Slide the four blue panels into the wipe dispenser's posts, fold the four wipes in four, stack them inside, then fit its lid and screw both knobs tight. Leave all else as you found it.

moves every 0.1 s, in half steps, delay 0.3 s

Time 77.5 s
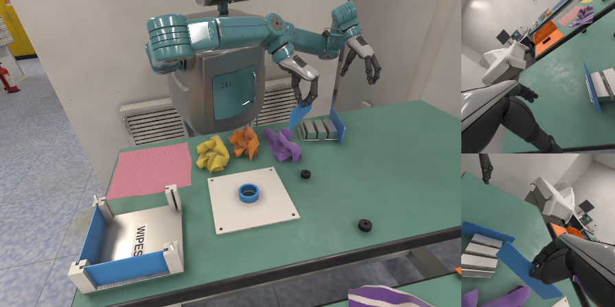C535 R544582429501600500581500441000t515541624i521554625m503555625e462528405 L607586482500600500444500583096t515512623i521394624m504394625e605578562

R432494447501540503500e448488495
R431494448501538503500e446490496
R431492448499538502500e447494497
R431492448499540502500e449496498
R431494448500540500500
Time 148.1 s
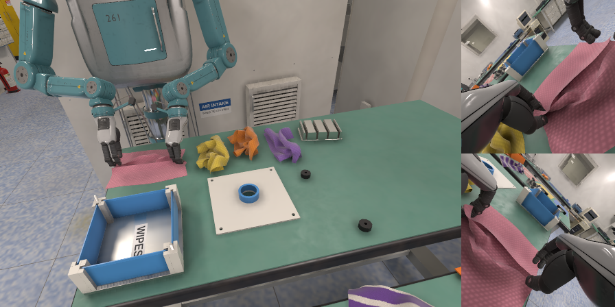C535 R397615417499600499516499401026t515526624i521568625m504567625e325559467 L445622422501600498498502600000t516461623i520446624m504445625e484565507

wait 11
R500500500
hold
hold
hold
L501506503
L501502503
L501494503
L502484501
L504480500
L507480500
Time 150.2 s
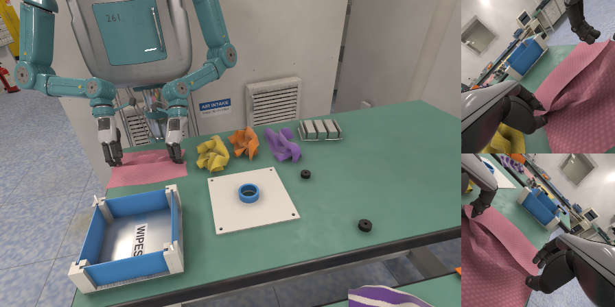C535 R398615417499600499516500401026t515526624i521568625m504567625e326559468 L445622422501600499498501600000t516461623i521446625m504446624e484565507

L512482500
L516484501
L521486501
L521486501
L521488501
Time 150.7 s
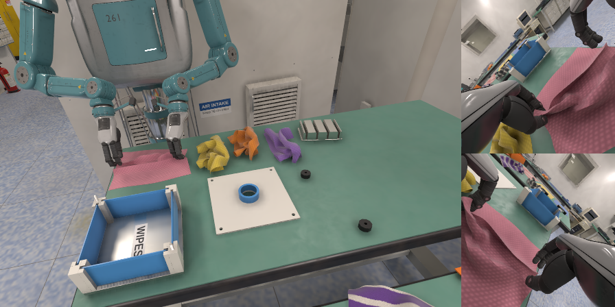C535 R398615417499600499516500401026t515526624i521568625m504567625e326559467 L446618422501600499498501600000t516461623i521446625m504446624e486565508

L521488501
L521488501
L518488502
L513492501
L509496501
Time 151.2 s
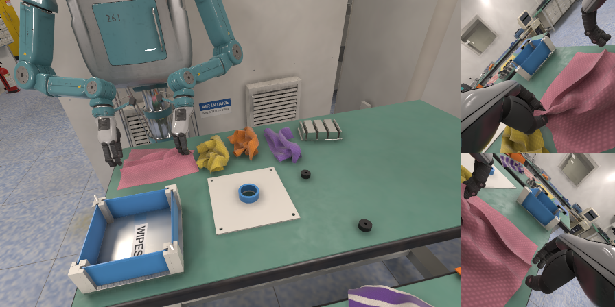C535 R398615417499600499516500401026t515526624i521568625m504567625e326559467 L452614423501600499498501600000t516461623i521446625m504446624e491564509

L504498500
hold
hold
hold
R504500500500502500500t500498500i500502500m500503500
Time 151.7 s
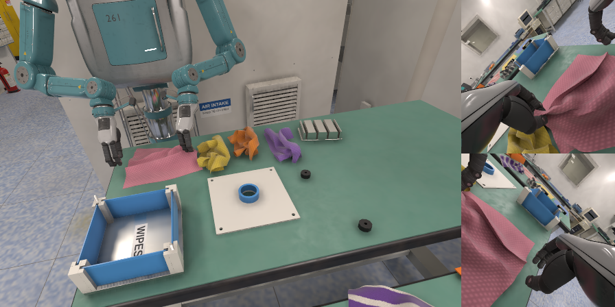C535 R398615417499600499516500401026t515526624i521568625m504567625e326559467 L455612423501600499498501600000t516461623i521446625m504446624e493563510

R509500501t500492500i500508500m500508500
R515500503499504502500t500487500i500513500m500513500
R521498504497506501500t500486500i500514500m500514500
R524498506498506499500
R524500506500506500500
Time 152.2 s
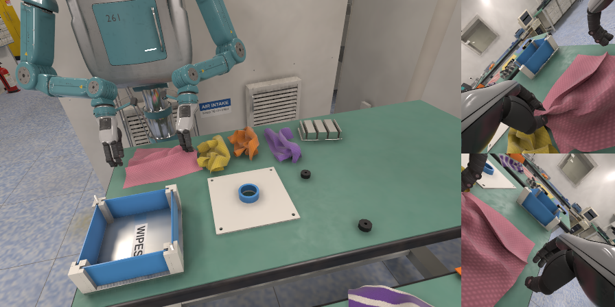C535 R399615418498600499515500401035t515522624i521572625m504572625e327559468 L455612423501600499498501600000t516461623i521446625m504446624e493563510

R523500505499506502500
R524500504
R518504502500504500500
R511506502
R504510500
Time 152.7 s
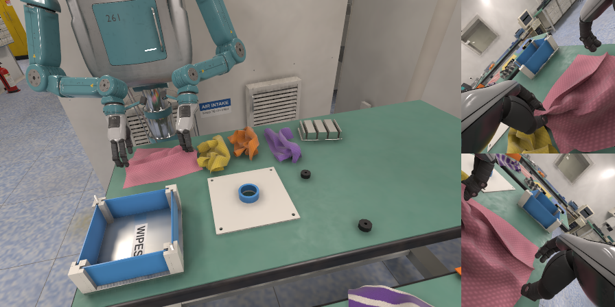C535 R405615419498600498509498400059t515510624i521584625m504584625e333562469 L455612423501600499498501600000t516461623i521446625m504446624e493563510

R502512501e500498496
R500514500
R500514500
R500512500
R500510500
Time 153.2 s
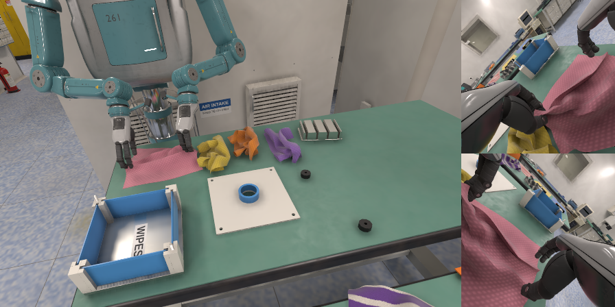C535 R407617419498600498508498400059t515510624i521584625m504584625e337562469 L455612423501600499498501600000t516461623i521446625m504446624e493563510

R500508500
R500506500
R500504500
hold
hold
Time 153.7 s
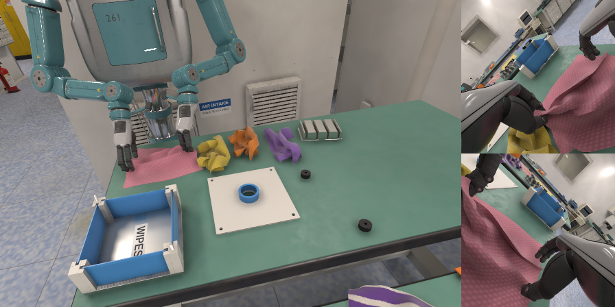C535 R407620419498600498508498400059t515510624i521584625m504584625e337562469 L455612423501600499498501600000t516461623i521446625m504446624e493563510

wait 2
R500502500
R500506500
R500506500
R500506500
hold
R500506500
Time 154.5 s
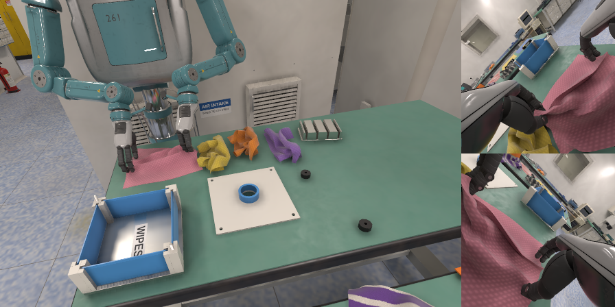C535 R407621419498600498508498400059t515510624i521584625m504584625e337562469 L455612423501600499498501600000t516461623i521446625m504446624e493563510

R500506500
hold
R500502500
hold
hold
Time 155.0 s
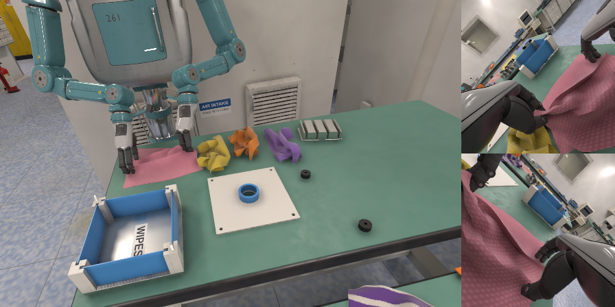C535 R407622419498600498508498400059t515510624i521584625m504584625e338563469 L455612423501600499498501600000t516461623i521446625m504446624e493563510

Rt501494500i500505500m500505500
R500504500t501487500i500511500m500510500
Rt501479499i500515500m500515500
Rt501479498i500512500m500513500
Rt501485497
R499504502i500502500m500504500
Rt499500500i500499500m500499500
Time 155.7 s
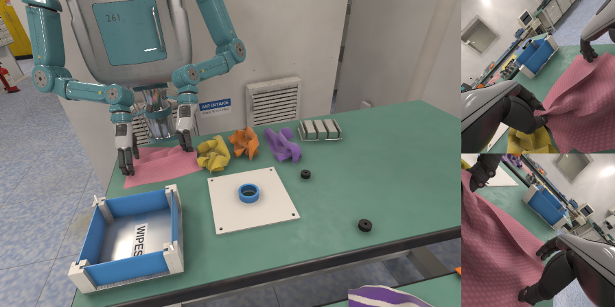C535 R407622419498600499508499400081t515498624i521594626m504594625e338563469 L455612423501600499498501600000t516461623i521446625m504446624e493563510

R498504499t499511503i500494501m500496500
R498504499500500500500t499519505i500490502m500493500
Rt500522505i500488502m500492501
Ri500490500m500493500
R498508499t501509502i500497499m500497500
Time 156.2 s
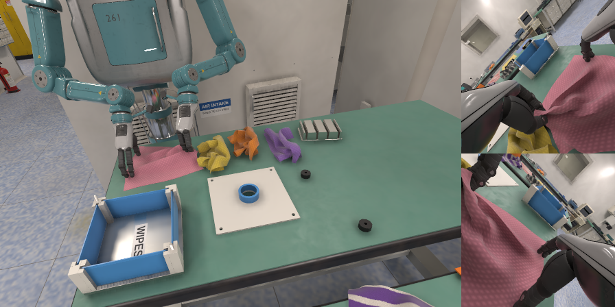C535 R407623419498600498508498400096t515486622i521599626m504600625e338563469 L455612423501600499498501600000t516461623i521446625m504446624e493563510

R498508499t501502500i500502499
R498506499t501500500
R498504499t502492498i500512499m500510500
Rt502491498i500511499
Rt502491498
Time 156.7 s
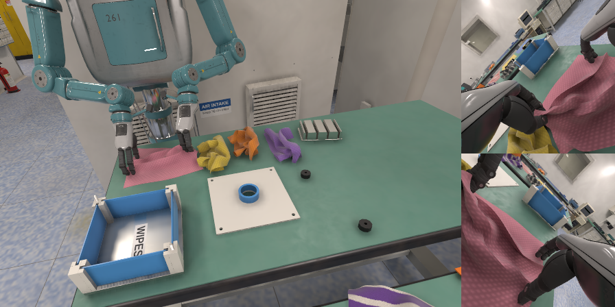C535 R408622419498600499508499400075t514500626i521589626m504592625e338563469 L455612423501600499498501600000t516461623i521446625m504446624e493563510

R499502502t501494499m500502500
hold
hold
Rt500501500
R500494500t500502500
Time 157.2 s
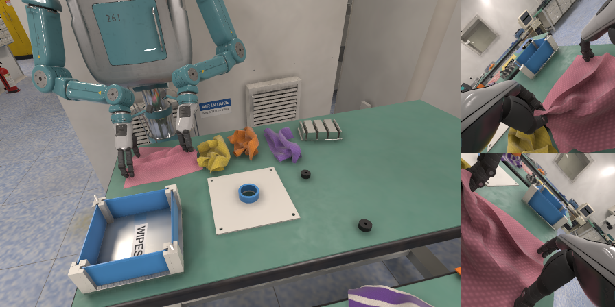C535 R407623419498600498508499400096t516490624i521601625m504601625e338563469 L455612423501600499498501600000t516461623i521446625m504446624e493563510

R502484501
R502478501501500498500t499502501
R502482501t499502501
R500488500
hold
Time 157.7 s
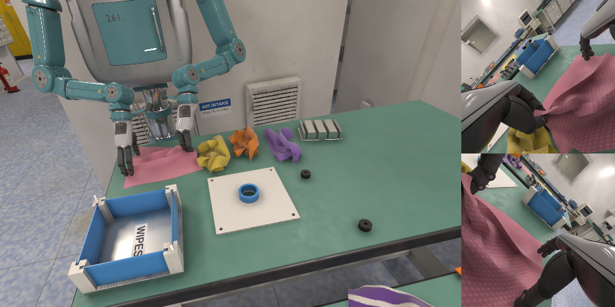C535 R407621419498600498508498400095t516490623i521601625m504601625e337563469 L455612423501600499498501600000t516461623i521446625m504446624e493563510

hold
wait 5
R500502500
R500506500
R500510500
R500512500
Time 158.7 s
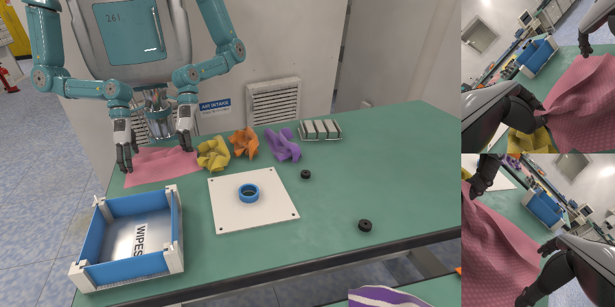C535 R407618419499600499508499400093t515492624i521601625m504601625e337562469 L455612423501600499498501600000t516461623i521446625m504446624e493563510

R500512500
R500512500
R500510500
hold
hold
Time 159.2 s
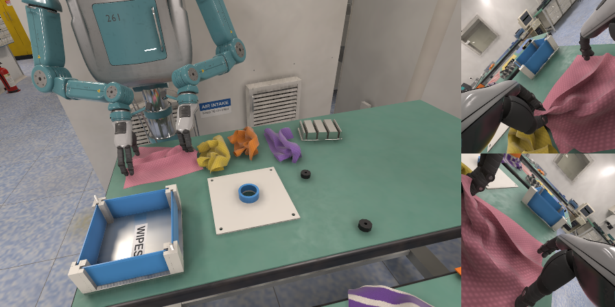C535 R407621419499600499508499400093t515492624i521601625m504601625e337563470 L455612423501600499498501600000t516461623i521446625m504446624e493563510

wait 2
R500502500
R500506500
R500508500
R500508500
hold
Rt501501500
